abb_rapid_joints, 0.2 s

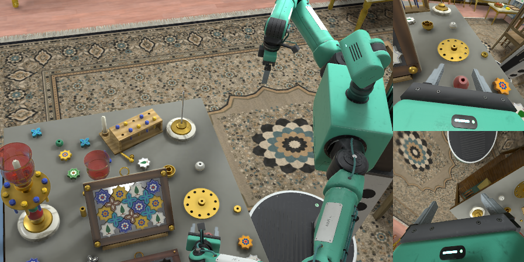R joints 110 59 -79 136 -62 101 -99, 355 -227 1127, 0 0 -100, 0 100 0, 110. L joints 91 78 -120 94 -23 61 -109, 495 385 874, 3 -86 -51, -100 -3 -1, 70. Torso joints 607. Base. Camera 503 1182 2298, 5 -66 -75, -99 -15 7
T_ROB_R: MoveAbsJ [110.2,58.9,-78.8,136.1,-61.8,101.3,-98.9], vmax, fine, tool0;
T_ROB_R: g_MoveTo 110.0;
T_ROB_L: MoveAbsJ [91.1,77.8,-120.4,94.1,-23.2,60.6,-109.1], vmax, fine, tool0;
T_ROB_L: g_MoveTo 70.4;
Set_torso [607.3];
Set_base [0.0,0.0,0.0];

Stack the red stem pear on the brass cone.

T_ROB_L: MoveAbsJ [90.0,77.8,-119.3,88.5,-23.3,70.0,-113.9], vmax, fine, tool0;
